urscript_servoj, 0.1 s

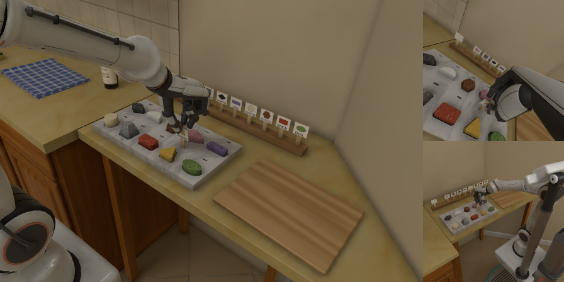R joints -3 -14 132 -16 22 9, 552 33 109, 10 0 -100, 99 -5 10, 16, tips 21 48 177, 34 85 178, 9 85 178, -14 57 94, -30 56 85. Torso joints 484. Base. Camera -27 -471 604, 67 46 -58, 59 -80 4
servoj([-0.0520, -0.2409, 2.3105, -0.2856, 0.3865, 0.1576])
rq_move(226)
set_thumb([0.021, 0.048, 0.177])
set_index([0.034, 0.085, 0.178])
set_middle([0.009, 0.085, 0.178])
set_ring([-0.014, 0.057, 0.094])
set_little([-0.030, 0.056, 0.085])
set_torso([0.484])
set_base([0.000, 0.000, 0.0000])

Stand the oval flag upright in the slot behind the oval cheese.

servoj([-0.0454, -0.2766, 2.2359, -0.2624, 0.5144, 0.0604])
set_thumb([0.021, 0.049, 0.177])
set_ring([-0.014, 0.057, 0.093])
set_little([-0.031, 0.056, 0.084])
